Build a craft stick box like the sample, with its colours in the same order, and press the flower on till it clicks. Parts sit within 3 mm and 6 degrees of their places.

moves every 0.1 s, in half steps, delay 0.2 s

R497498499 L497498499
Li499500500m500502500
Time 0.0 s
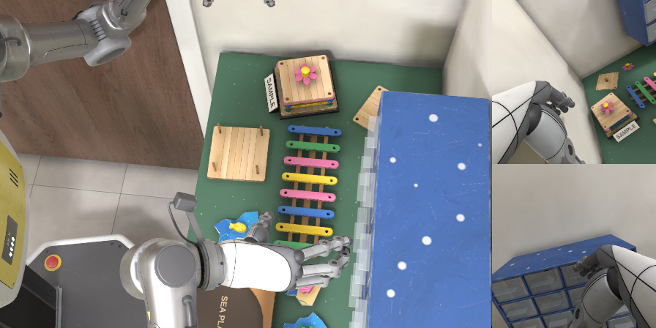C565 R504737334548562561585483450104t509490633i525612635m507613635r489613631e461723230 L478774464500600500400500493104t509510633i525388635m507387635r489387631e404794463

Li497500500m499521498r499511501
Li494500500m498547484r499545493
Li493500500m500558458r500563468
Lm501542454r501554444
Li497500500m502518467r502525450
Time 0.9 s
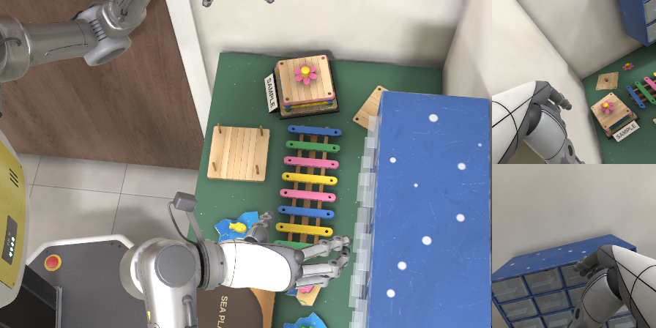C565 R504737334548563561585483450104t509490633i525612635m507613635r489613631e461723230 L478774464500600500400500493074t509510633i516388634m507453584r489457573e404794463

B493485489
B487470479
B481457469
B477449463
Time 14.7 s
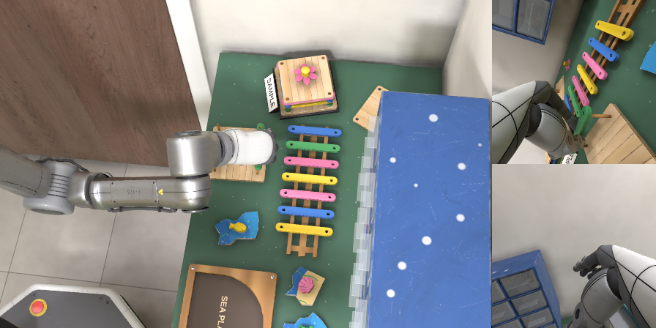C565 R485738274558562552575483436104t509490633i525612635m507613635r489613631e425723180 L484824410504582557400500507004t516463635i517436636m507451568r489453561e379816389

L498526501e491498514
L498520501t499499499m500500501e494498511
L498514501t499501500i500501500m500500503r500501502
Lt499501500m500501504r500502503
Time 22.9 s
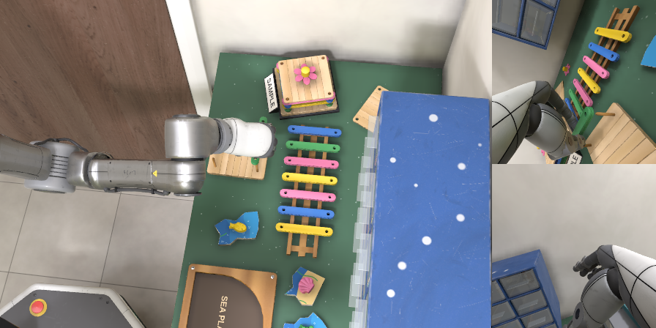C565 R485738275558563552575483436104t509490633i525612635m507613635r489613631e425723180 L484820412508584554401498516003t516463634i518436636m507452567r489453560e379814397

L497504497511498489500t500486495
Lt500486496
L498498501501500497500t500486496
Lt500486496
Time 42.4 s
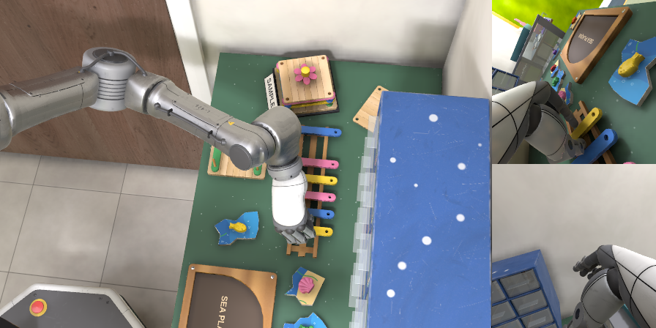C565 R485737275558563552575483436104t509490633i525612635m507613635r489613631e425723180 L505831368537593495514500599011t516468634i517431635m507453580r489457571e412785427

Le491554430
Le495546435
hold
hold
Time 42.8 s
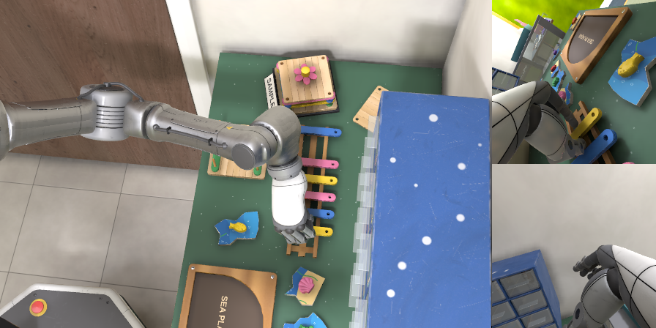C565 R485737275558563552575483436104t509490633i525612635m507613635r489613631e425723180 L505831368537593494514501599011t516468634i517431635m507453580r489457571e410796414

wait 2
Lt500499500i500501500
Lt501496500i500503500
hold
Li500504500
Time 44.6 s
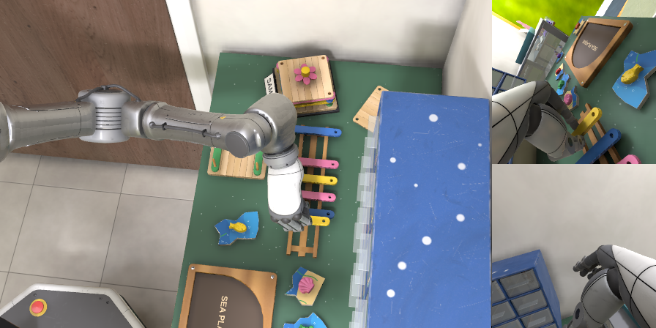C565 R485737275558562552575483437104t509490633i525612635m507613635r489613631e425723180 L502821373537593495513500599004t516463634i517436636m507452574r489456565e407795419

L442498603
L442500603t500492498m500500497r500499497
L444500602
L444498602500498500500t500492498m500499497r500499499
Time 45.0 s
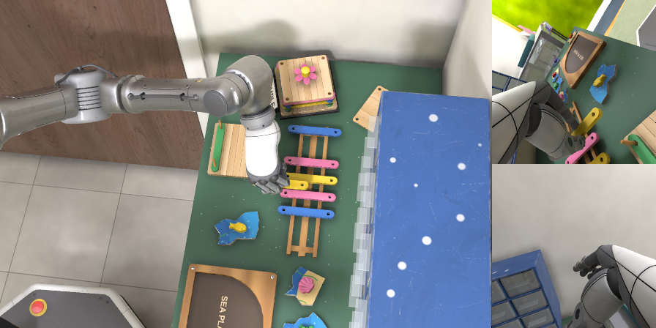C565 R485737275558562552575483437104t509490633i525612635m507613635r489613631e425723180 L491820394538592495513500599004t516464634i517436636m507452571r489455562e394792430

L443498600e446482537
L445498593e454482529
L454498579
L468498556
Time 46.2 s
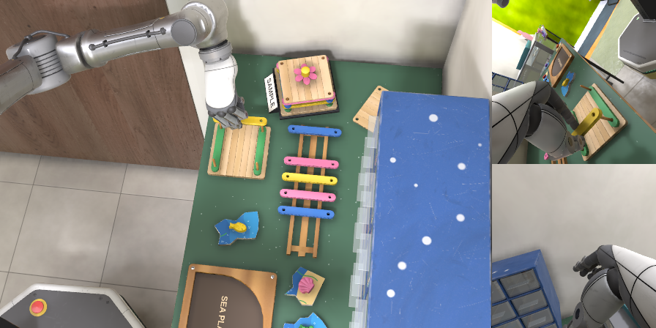C565 R485737275558563552575483436104t509490633i525612635m507613635r489613631e425723180 L474820425537593495512501599004t516464634i517436636m507451568r489454561e378785441

hold
L497502497
L497508497
L497516499
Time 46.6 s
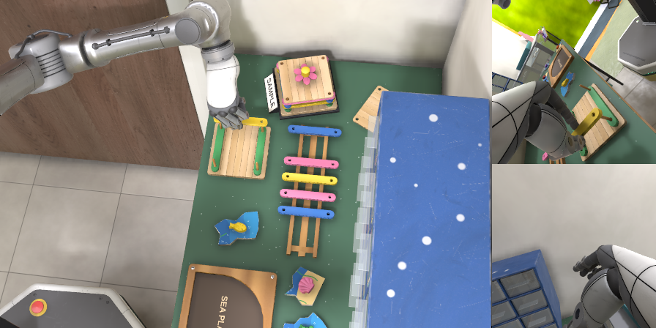C565 R485737275558563552575483436104t509490633i525612635m507613635r489613631e425723180 L474821425536593494513501599004t516464634i517436636m507451568r489454561e379785441

L497522499
L497526499
L499528498
L499522498
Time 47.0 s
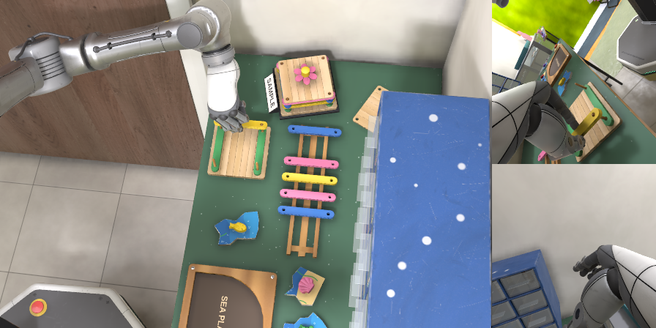C565 R485737275558563552575483436104t509490633i525612635m507613635r489613631e425723180 L474825425536593494513501599004t516464634i517436636m507451568r489454561e378787440

L497516499
hold
L497502499
hold
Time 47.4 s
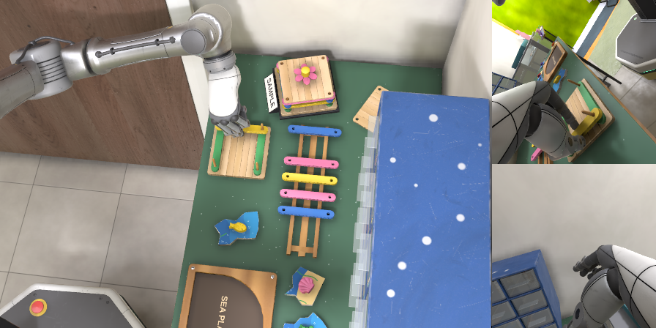C565 R485737275558563552575483436104t509490633i525612635m507613635r489613631e425723180 L474829425536593494513501599004t516464634i517436636m507451568r489454561e378788439

hold
Lt500494498i501506498r500499500
Lt500498499i500502499r500499500
Lt500501500i500499500r500501500
Lr500501500
Lt500501500i500499500
Lt500501500i500499500
Lt499503500i499497500
hold
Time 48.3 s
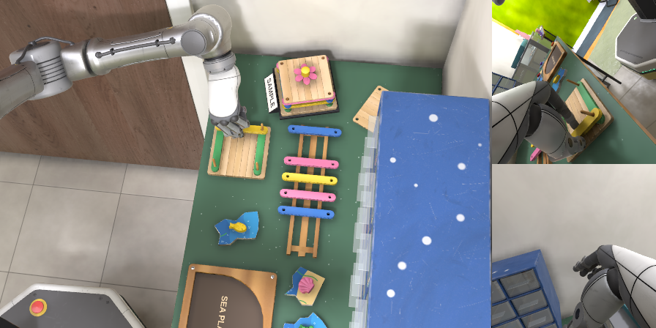C565 R485737275558563552575483436104t509490633i525612635m507613635r489613631e425723180 L474829425536593494513501599007t516466634i517434636m507451568r489454561e378788439

Lm500500502r500501503
Li500499500m500502507r500501506
L499494498m500501505r500502507
L499484498m499501508r500501506
L499470498r500501505
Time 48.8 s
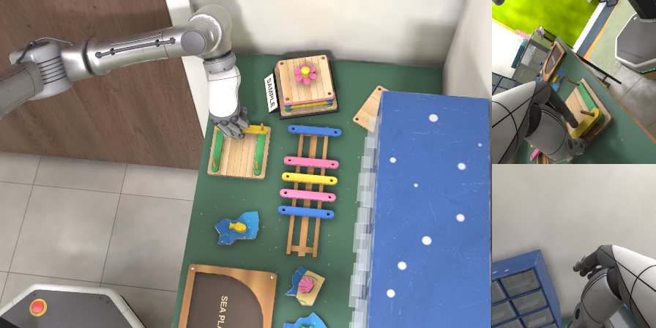C565 R485737275558563552575483436104t509490633i525612635m507613635r489613631e425723180 L474829425536593494513501599010t515468634i516431636m507453572r489456565e378788439

L504454494499500498500m499500506
L513444484500500494500m500500502
L534454467500500489500m500500502
L555472448499500487500
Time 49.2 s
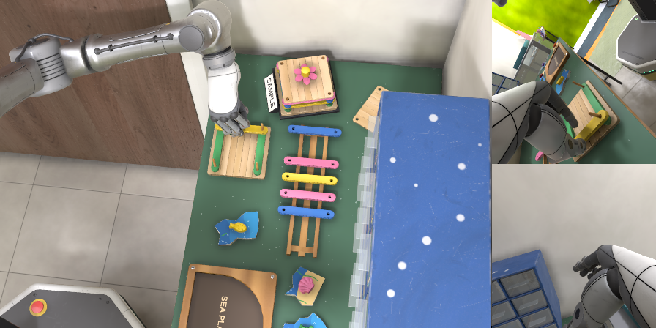C565 R485737275558563552575483436104t509490633i525612635m507613635r489613631e425723180 L475823425537593494513501599010t515468634i516431636m507453579r489457571e379786441

L572490432499500487500e559522465
L582496424499500486500e568526455
L586500420499500486500
L586504420499500486500
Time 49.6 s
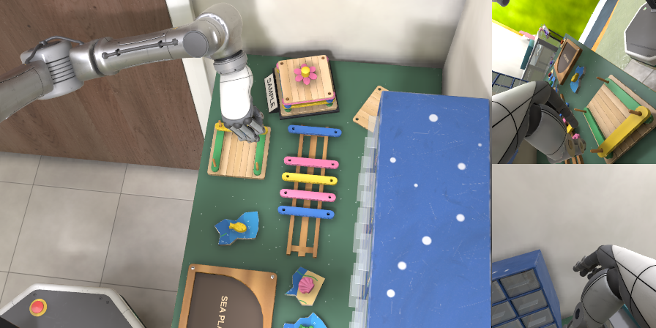C565 R485737275558563552575483436104t509490633i525612635m507613635r489613631e425723180 L487818414544590494513500599010t515468634i516431636m507453580r489457571e389789435

L575518429499500486500
L559532442499500486500
L537534464499500487500
L518528480501500491500
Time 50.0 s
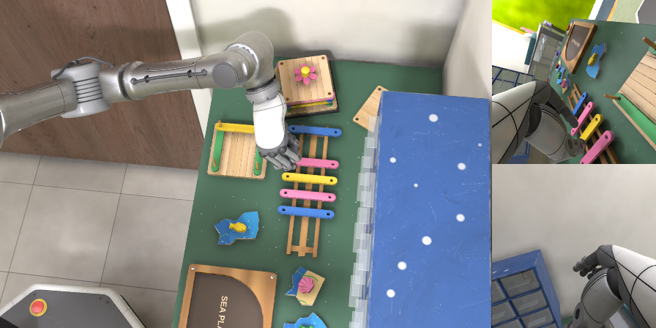C565 R485737275558563552575483436104t509490633i525612635m507613635r489613631e425723180 L504821399552585492514501599010t515468634i516431636m507453580r489457571e401793426

L504514494
hold
hold
hold
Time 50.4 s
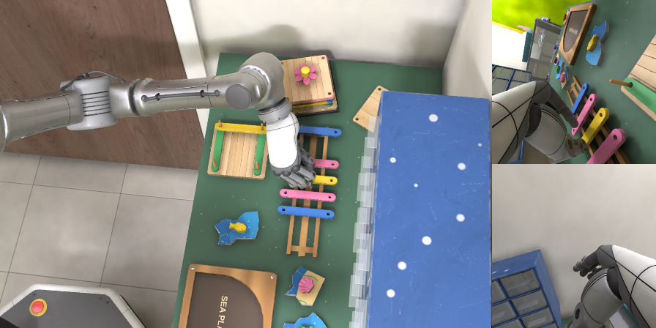C565 R485737275558563552575483436104t509490633i525612635m507613635r489613631e425723180 L509825395556582492514500599010t515468634i516431636m507453580r489457571e401794423

L498508501
L498516501
L497522499
L497520499
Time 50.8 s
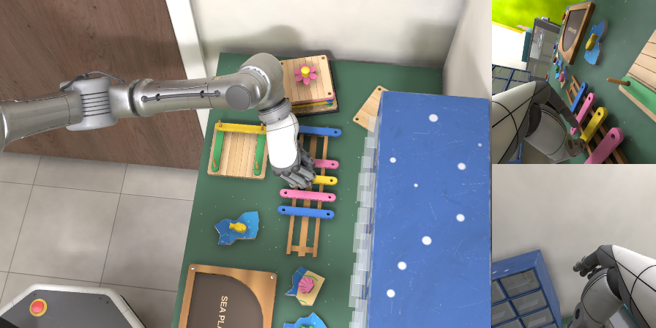C565 R485737275558563552575483436104t509490633i525612635m507613635r489613631e425723180 L509827395556582492514500599010t515468634i516431636m507453580r489457571e401795423

L497516499
L497512499
hold
hold
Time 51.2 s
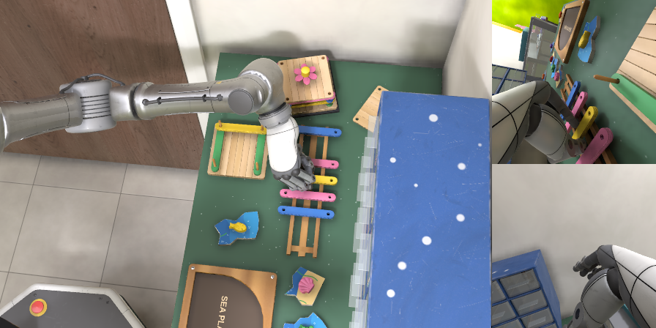C565 R485737275558563552575483436104t509490633i525612635m507613635r489613631e425723180 L509831395556582492514500599010t515468634i516431636m507453580r489457571e401796422

hold
Lt500497500i500504500
Lt501495500i501506500
Li501506500
Lt501496500i501506500
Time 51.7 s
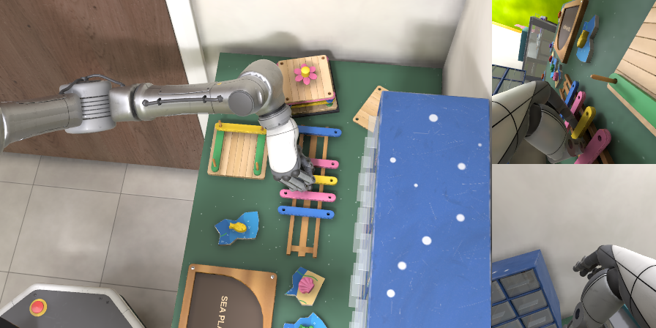C565 R485737275558563552575483436104t509490633i525612635m507613635r489613631e425723180 L509831395556582492514500599007t516466634i517434636m507453580r489457571e401796422

Lt500498499i500504499
Lt501493498i501508497m500500498r500499498
Lt501491497i501509496m500500496r500500497
Lt501490497i501509497r500500497
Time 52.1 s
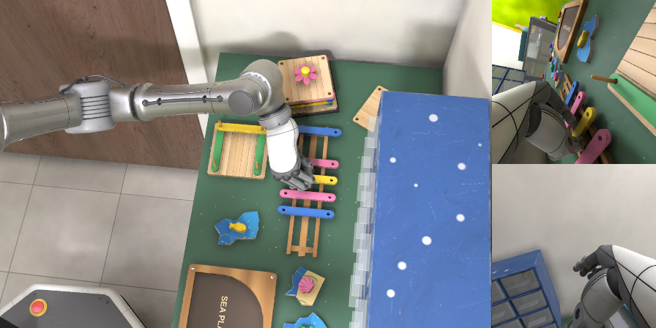C565 R485737275558563552575483436104t509490633i525612635m507613635r489613631e425723180 L509831395556582492514500599004t516465634i517437636m507453580r489457571e401796422

L497490499t501490497m500500497r500500497
L497480499t501491498m500500497r500500497
L488462503t501491498m500500497r500500497
L474444504e486496514
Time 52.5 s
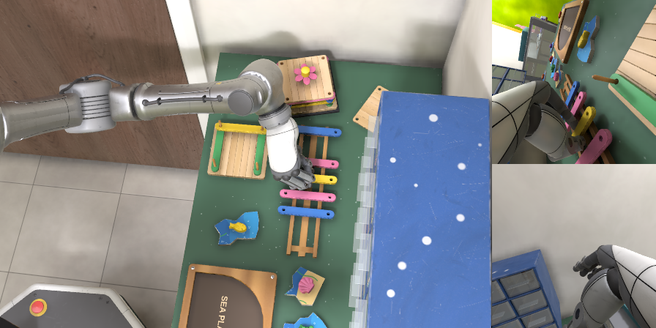C565 R485737275558563552575483436104t509490633i525612635m507613635r489613631e425723180 L508830395556582492514500599004t516464634i517437636m507453575r489456566e401795422

L446442511t501491497m500500497r500499497
L420454515498500501500
L396474520t501491497m500500497r500499497
L386488522498500501500t501491498m500500497r500499498e397508522
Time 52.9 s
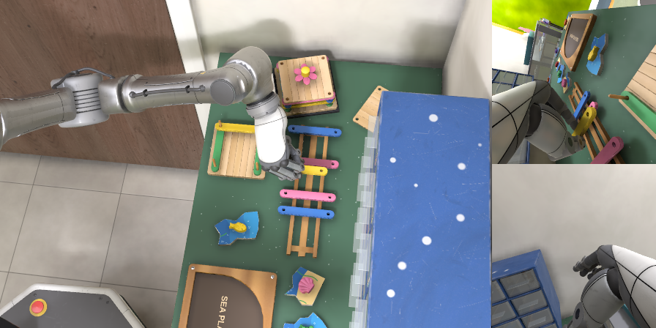C565 R485737275558562552575483437104t509490633i525612635m507613635r489613631e425723180 L499820397556582493513500599004t516464634i517437636m507453572r489456563e393795427

L389498523e396508516
L400502519t501491498m500499498r500499499e407504509
L424504513
L452506509
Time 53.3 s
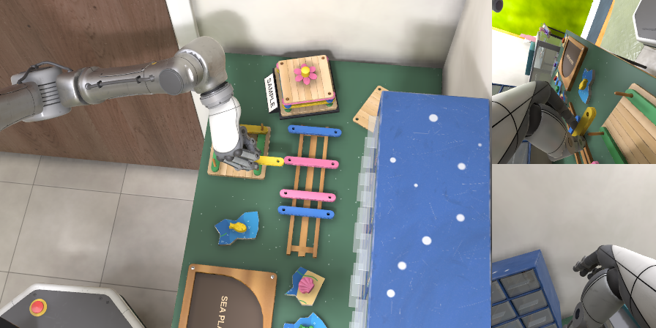C565 R485737275558562552575483437104t509490633i525612635m507613635r489613631e425723180 L477818402556582492513500599004t516464634i517437636m507452569r489455561e372796431

L476508505
hold
hold
hold
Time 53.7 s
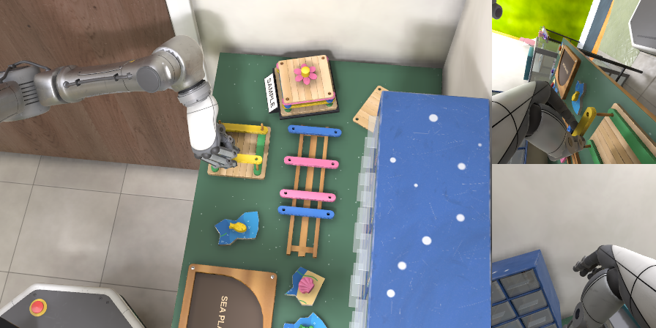C565 R485737275558563552575483436104t509490633i525612635m507613635r489613631e425723180 L471820403556582492513501599004t516464634i517437636m507451569r489454561e365796431

hold
L497500497500498500500
L499504496
L499506496500498500500
hold
L497504499
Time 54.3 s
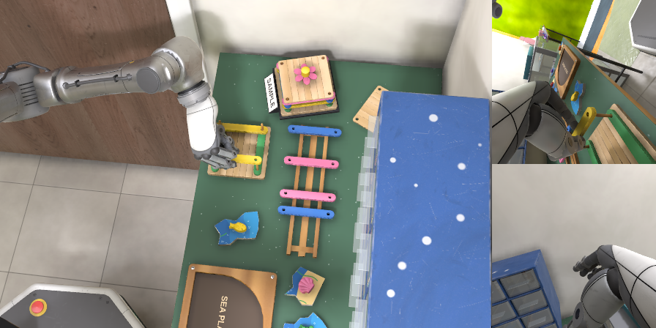C565 R485737275558563552575483436104t509490633i525612635m507613635r489613631e425723180 L471821403556583492512501599004t516464634i517437636m507451569r489454561e365797431

L497508499t500491497m500500499r500499500
L497516499t500491497
L499522498t500491497
L498526501t500491498
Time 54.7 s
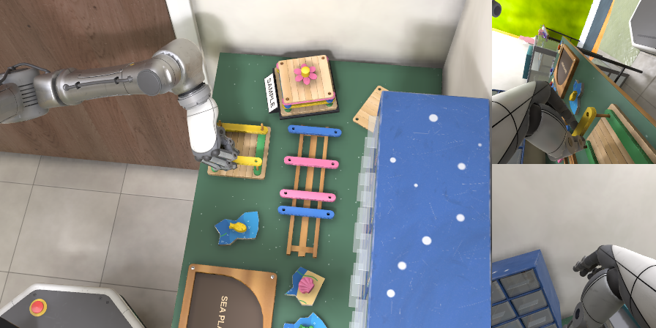C565 R485737275558563552575483436104t509490633i525612635m507613635r489613631e425723180 L471822403556583493512501599004t516464634i517437636m507451568r489454560e364797430

L498528501t500491498
L497524499t500491498
L497516499t500490497
L497506499t500490497
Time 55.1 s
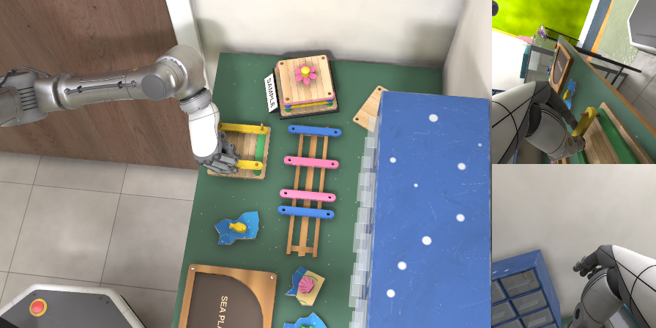C565 R485737275558563552575483436104t509490633i525612635m507613635r489613631e425723180 L471828403556583492512501599004t516464634i517437636m507451568r489453561e363798429

Lt500491497
Lt500491497
Lt500491497
Lt500493498i501507498
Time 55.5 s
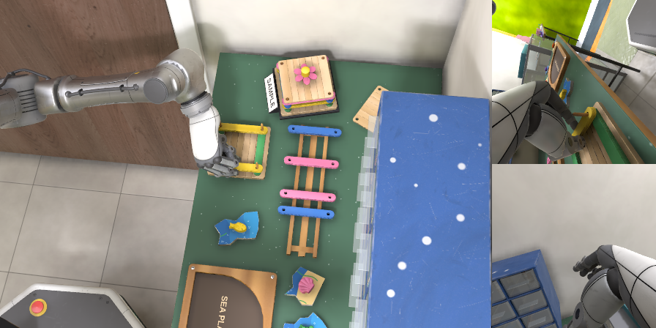C565 R485737275558563552575483436104t509490633i525612635m507613635r489613631e425723180 L471830403556583493512501599004t516464634i517437636m507451568r489453561e363798428

Lt500498500i500502500
Lt500501500i500499500
hold
Lt500501500i500499500
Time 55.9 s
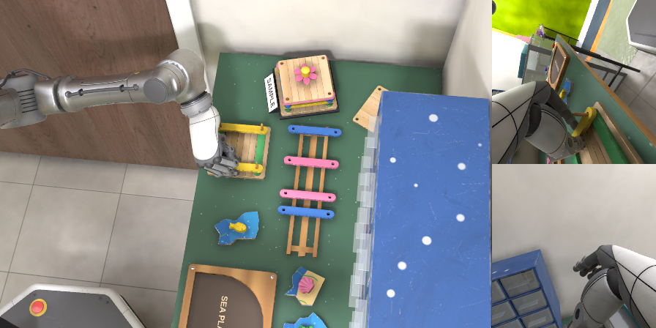C565 R485737275558563552575483436104t509490633i525612635m507613635r489613631e425723180 L471830403556583493512501599006t516465634i517436636m507451568r489453561e363798428

Li500499500
Lt500503500i500497500
hold
Li499497500m500500502r500501502
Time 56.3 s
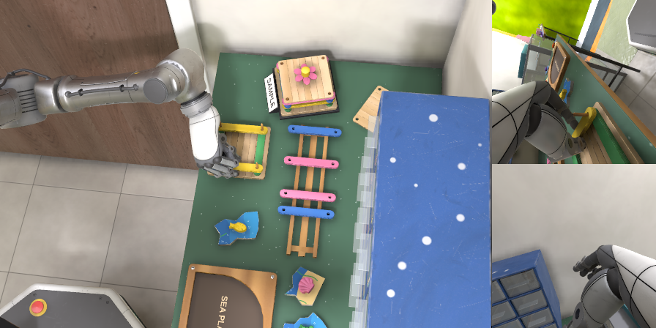C565 R485737275558563552575483436104t509490633i525612635m507613635r489613631e425723180 L471830403556583493512501599008t516467634i517434636m507451568r489453561e363798428

Lt500499500m500501505r500502505
Lt500499500m500503506r500501506
L499486498m500501507r500501506
L503472497r500501505
